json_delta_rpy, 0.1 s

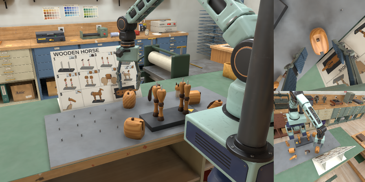R 598 126 116, 0 0 -100, 56 83 0, 72. Base. Camera -340 495 479, 85 -37 -37, -41 -91 -2

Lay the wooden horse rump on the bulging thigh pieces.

{"arm": {"position": {"x": -0.4, "y": 0.3, "z": -13.5}}}
